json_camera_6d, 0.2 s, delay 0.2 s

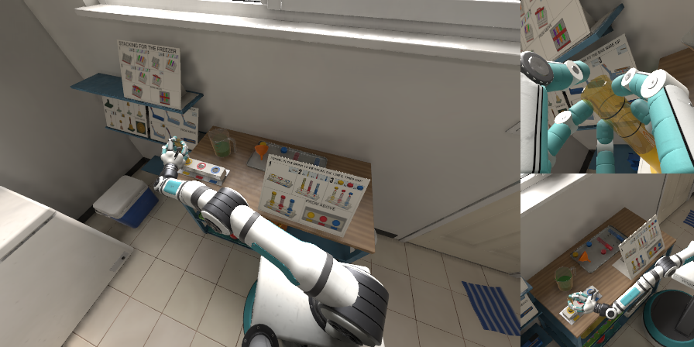R -418 -145 881, -9 -79 61, 0 61 79, 53, tips 0 -39 147, 20 -7 147, 21 24 148, -21 25 148, -21 -7 146. Base. Camera 818, 0 -61 -79
{"arm": {"position": [-0.418, -0.145, 0.881], "rotation": [0.996, -0.066, 0.054, -0.003, 0.612, 0.791], "gripper": 0.053, "thumb": [0.000, -0.039, 0.147], "index": [0.020, -0.007, 0.147], "middle": [0.021, 0.024, 0.148], "ring": [-0.021, 0.025, 0.148], "little": [-0.021, -0.007, 0.146]}, "base": [0.000, 0.000, 0.000]}

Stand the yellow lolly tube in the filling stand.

{"arm": {"position": [-0.417, -0.147, 0.886], "rotation": [0.996, -0.056, 0.067, -0.019, 0.606, 0.795], "gripper": 0.038, "thumb": [0.000, -0.039, 0.147], "index": [0.004, -0.002, 0.138], "middle": [0.011, 0.018, 0.144], "ring": [-0.010, 0.017, 0.143], "little": [-0.005, -0.002, 0.138]}, "base": [0.000, 0.000, 0.000]}
